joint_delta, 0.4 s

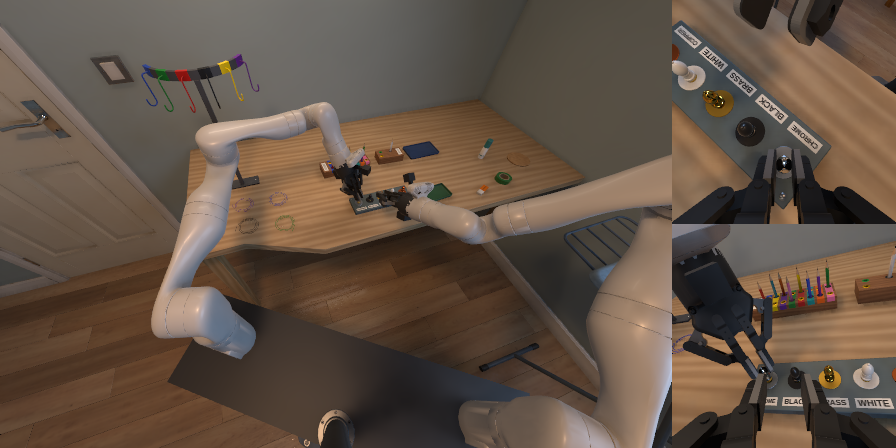R joints -13 59 -52 117 3 -35 30, 606 18 117, 59 68 -43, 64 -72 -26, 30. L joints -20 80 -84 63 51 76 65, 635 120 62, -13 -48 -87, -97 25 1, 13. Camera 14 21 717, 57 17 -81, 29 -96 0

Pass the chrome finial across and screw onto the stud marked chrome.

R499500500500501500500500 L518509483458502546558487
